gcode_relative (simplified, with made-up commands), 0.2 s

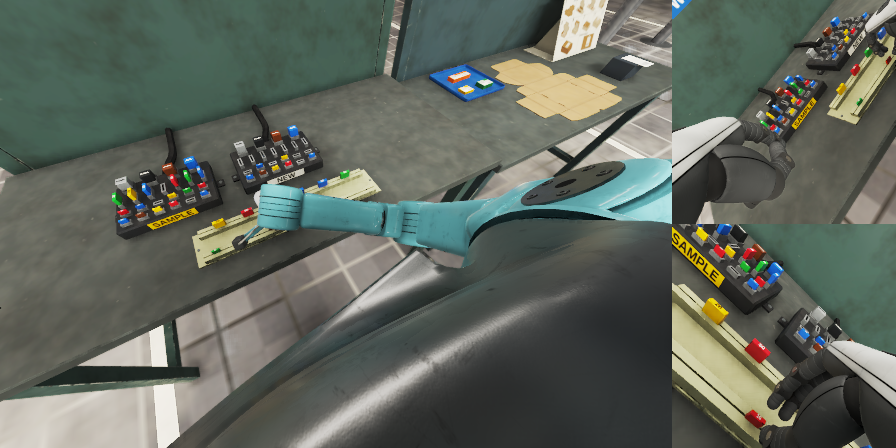R 457 -108 52, 7 -2 -100, 98 -16 7, 15, tips 15 31 124, 24 62 126, 7 61 126. L 365 302 238, 0 0 -100, -91 42 0, 0, tips 33 -78 95, 29 -110 121, 6 -40 64. Base. Camera 110 -43 528, 43 -33 -84, -61 -80 0

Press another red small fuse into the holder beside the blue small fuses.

G4 P0
